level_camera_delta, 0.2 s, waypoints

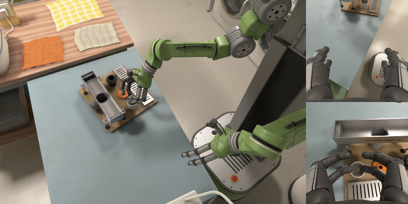R -111 831 590, -56 74 -37, -55 0 83, 22, tips 18 -20 131, 18 18 131, -18 18 131, -18 -18 131. L 158 754 348, -49 80 36, 64 4 77, 126, tips 18 74 147, 18 -74 147, -18 -74 147, -18 74 147. Base. Camera 916, 0 82 57, 100 0 0

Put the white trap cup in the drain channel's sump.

R500506500500500500493t500503500i500495500m500495500r500505500 L500500500 B500500500
